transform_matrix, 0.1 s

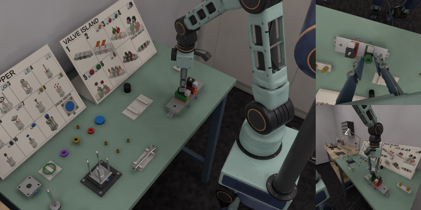R 380 -165 117, 0 0 -100, -36 93 0, 32. Base. Camera 8 765 1115, 31 -59 -75, -89 -46 0
matrix: -0.933 -0.361 -0.001 0.380 -0.361 0.933 -0.004 -0.165 0.003 -0.004 -1.000 0.117; gripper: 0.032
base: 0.000 0.000 0.000

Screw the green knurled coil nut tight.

matrix: -0.905 -0.425 -0.001 0.380 -0.425 0.905 -0.004 -0.165 0.003 -0.004 -1.000 0.118; gripper: 0.039
